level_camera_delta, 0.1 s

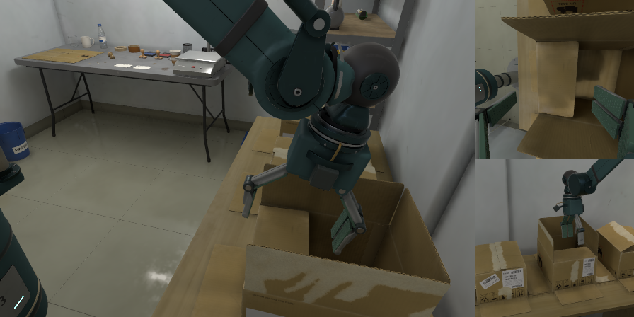R 107 412 411, -21 98 4, 96 22 -20, 164. Camera 647, 1 53 85, 100 -2 0

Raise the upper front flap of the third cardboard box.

R490510503503500515500
